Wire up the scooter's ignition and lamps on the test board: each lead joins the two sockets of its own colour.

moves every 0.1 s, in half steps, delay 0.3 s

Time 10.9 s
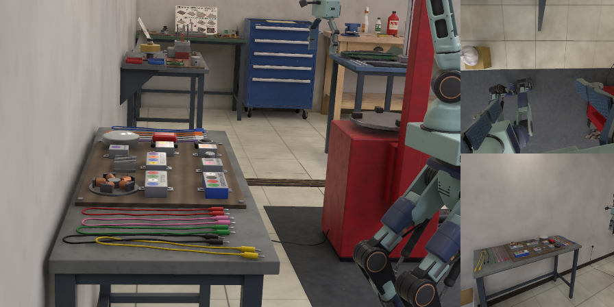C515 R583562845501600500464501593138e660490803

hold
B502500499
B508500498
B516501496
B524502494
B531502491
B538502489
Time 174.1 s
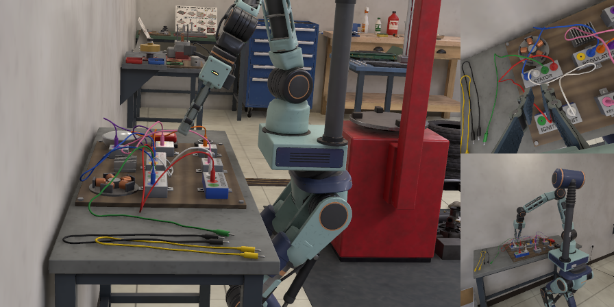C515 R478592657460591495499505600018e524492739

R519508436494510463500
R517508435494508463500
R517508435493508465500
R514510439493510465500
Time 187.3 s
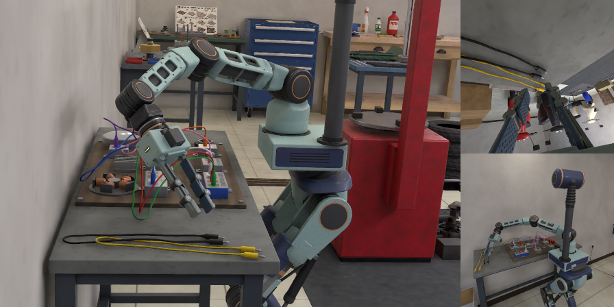C515 R490620589557569455562500578034e480557701

R502500500
hold
R502502498
R511508489
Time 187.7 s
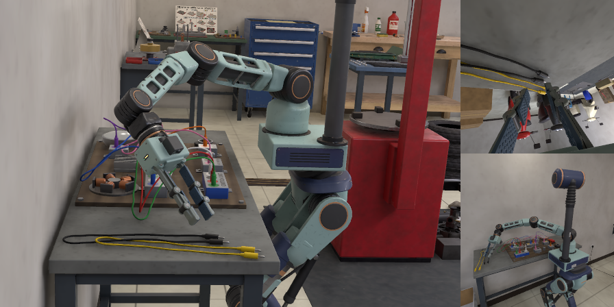C515 R490623588557568454563500578034e480559702

R524518480502498500500
R532524477
R530524477500498500500
R520524484
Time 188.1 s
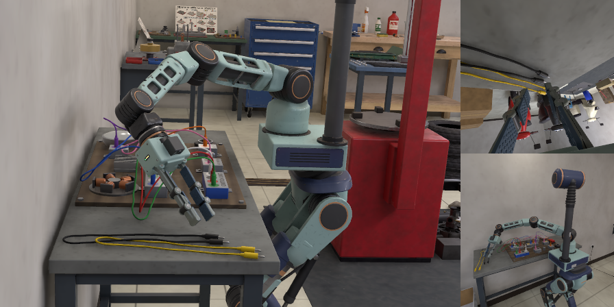C515 R491623587557568454563500578034e480559701

R513526489
R507524495
R504520496
R502514498
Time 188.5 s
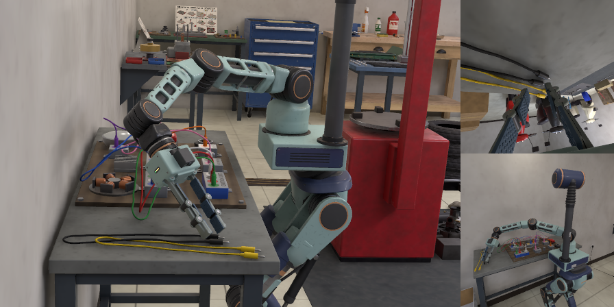C515 R497629583558569455561500579034e484563696

hold
R500512500502500500466
hold
hold
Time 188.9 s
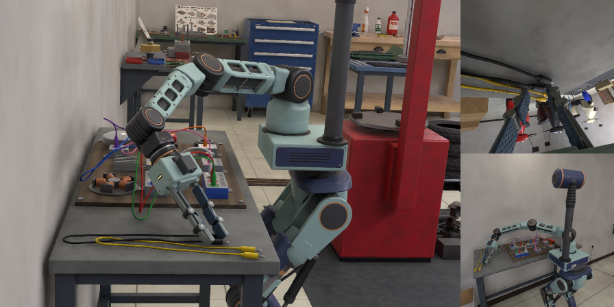C515 R498631582558568455562500579034e484565695

hold
hold
hold
hold
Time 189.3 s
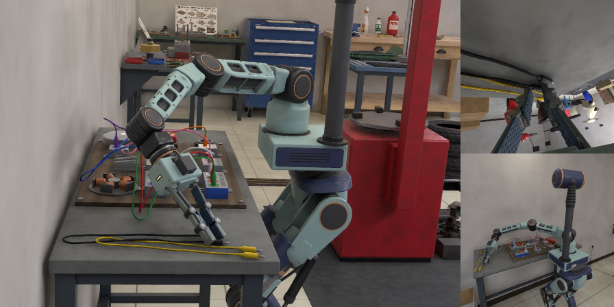C515 R498631582557568454562501578017e484565695

hold
R505486507504498502500
R507460509505496507500
R509426509505496513500
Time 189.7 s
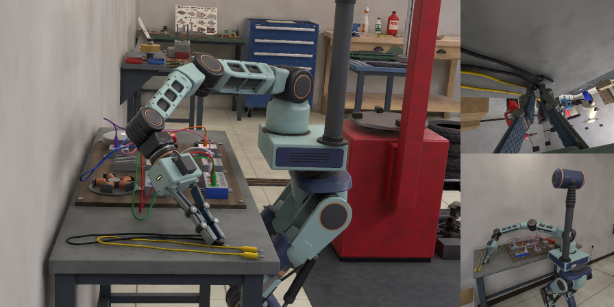C515 R498632582557568454562501578011e484565695

R509408511506496517500
R511398513506496517500e523424508
R512396517506494519500e527426509
R509404533510492525500e532418517
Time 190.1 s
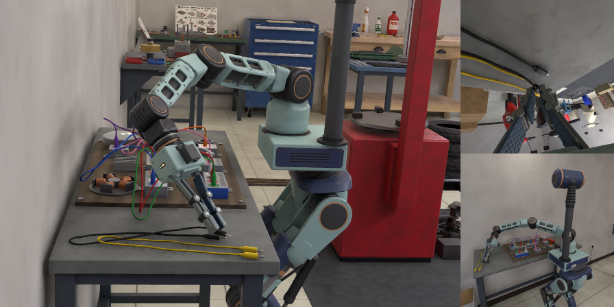C515 R499623583555572457560502580011e486557696

R507412547511492529500
R504440561511492531500
R503464571513490533500
R500484576513490535500
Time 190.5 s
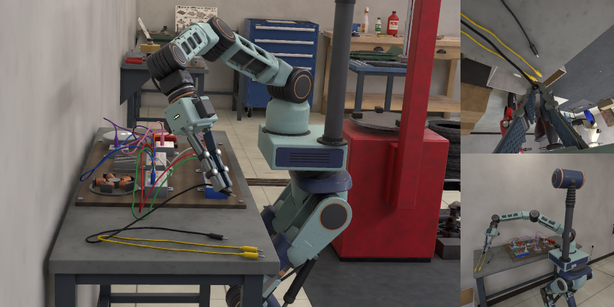C515 R501602588544582463556507582011e492539699

R498494578513490535500
R498498578513490535500
R500498580513490535500
R500498580514490536500e548444543
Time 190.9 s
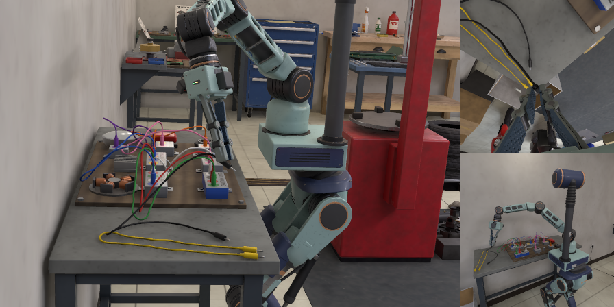C515 R501593602524593472548513586011e499520708

R498498578514492536500e550452541
R498498578513492535500
R500498578513490533500
R500498580513490535500
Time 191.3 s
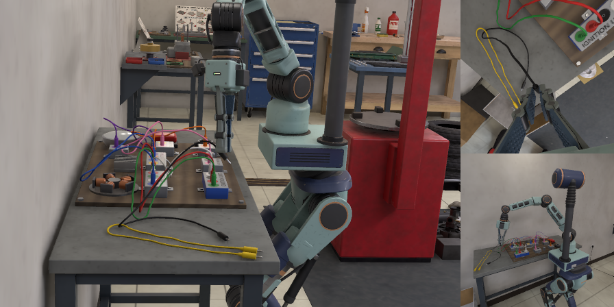C515 R501592620499598482537517591011e509505718

R498500580514492536500
R498500578513492535500
R498500580513492535500
R498502580513492535500
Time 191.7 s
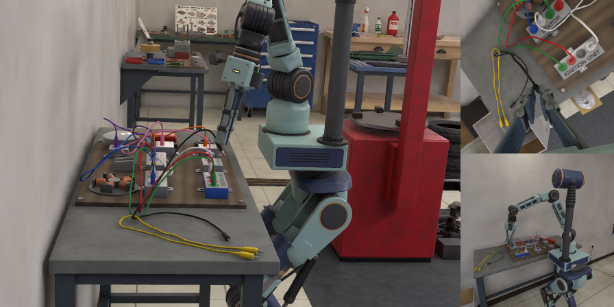C515 R500592638474596489526518595011e523496728

R498510578513492533500
R497538570513494531500
R496566556511494529500
R499580530508496519500
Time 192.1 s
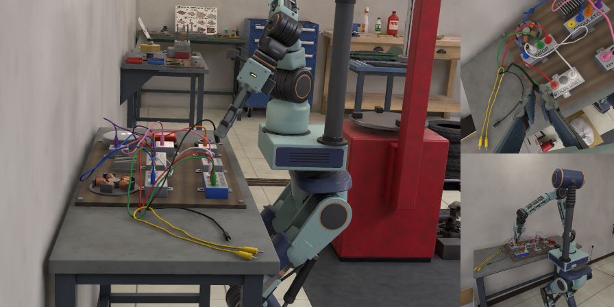C515 R500592655450586494515515598011e535490736

R501578510503498508500
R500560502502500504500e465524448
R500540500
R500520500
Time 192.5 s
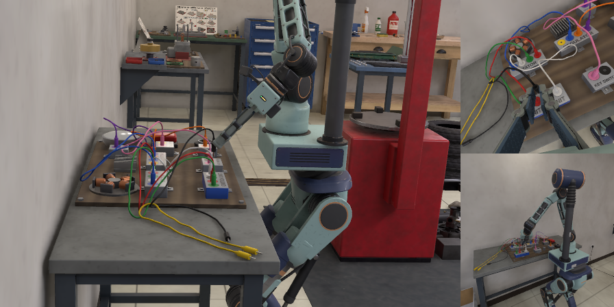C515 R499604667433574497508510599011e535492731

hold
hold
hold
R500502500
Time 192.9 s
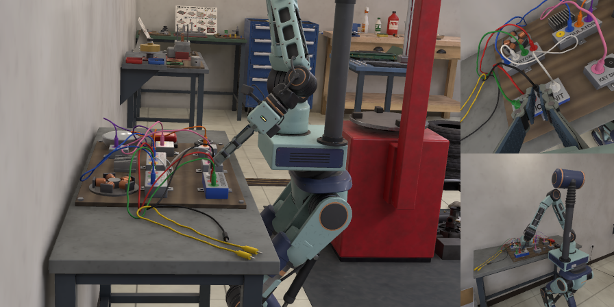C515 R499614667432573498507510599011e530496723

hold
R500502502
R500506504
R498510504498500500500
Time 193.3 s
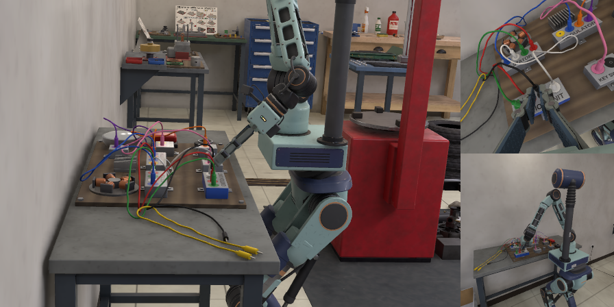C515 R499614667432573498507510599011e530496723

R498510502
R498508500
R500510500
R500510500
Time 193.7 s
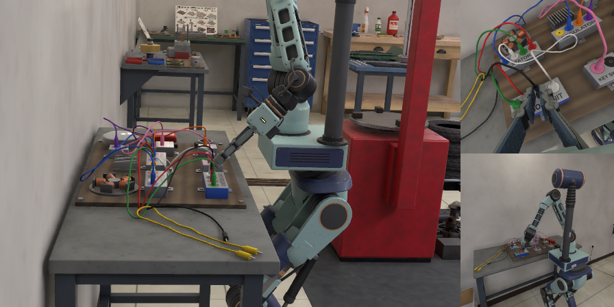C515 R499615668432573498507510599011e530496723

R500510500
R500510500
hold
hold
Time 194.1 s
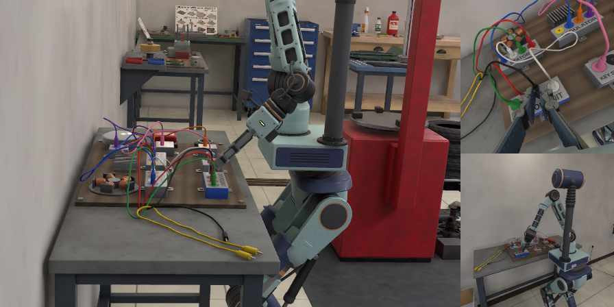C515 R499617668432573497507510599011e529497721

hold
R502508500
R502514500
R502518500
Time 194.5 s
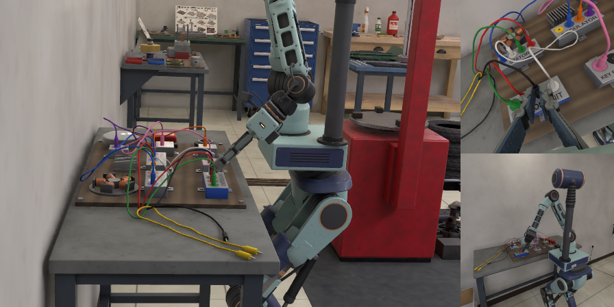C515 R499618668432573497507510599011e529497720

R500520500
R500524498
R500522498
hold
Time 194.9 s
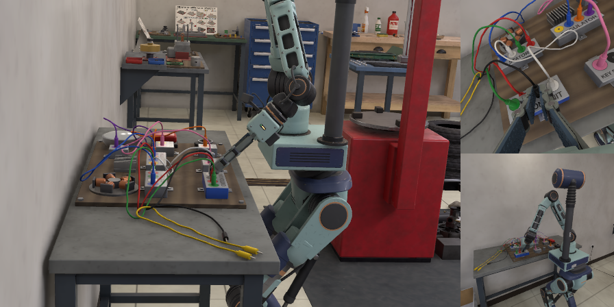C515 R499619668431572497507511599011e528498719

hold
R500510500
R500502500501498494510
R500500500500500496507
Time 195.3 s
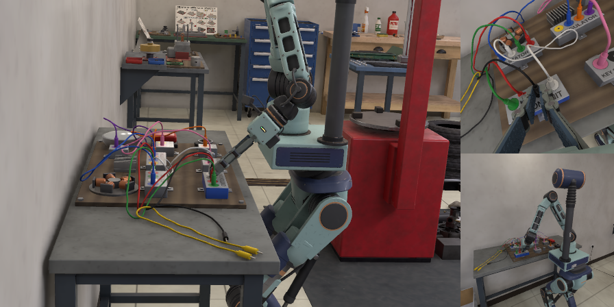C515 R499620668430571497507511599011e528499717

R500500500
hold
R502496500
R514480501
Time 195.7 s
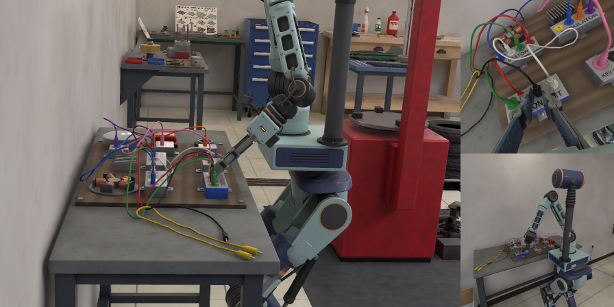C515 R499620668431573498507510599018e528499718

R528460501498500498500
R538436500493504493500
R542416500489510487500
R540408498486514482500
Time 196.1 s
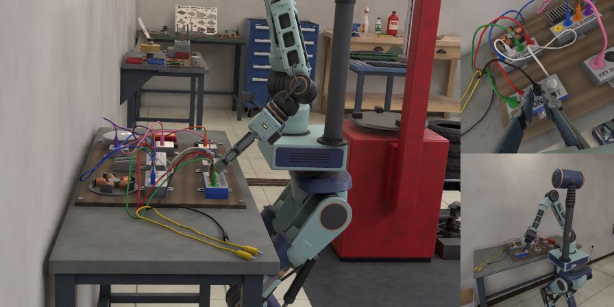C515 R501617668432573498507510599018e529497720

R533414491482516478500
R521438474480518476500
R510462459479520474500
R499488448481520474500
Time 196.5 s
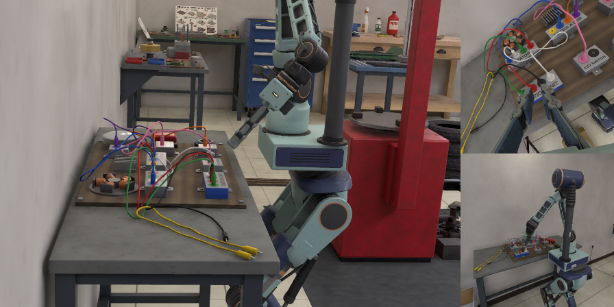C515 R510599668439579495516518597018e539490737

R494500443479520474500
R492506443478520476500
R492506443478520476500
R492506443478520476500
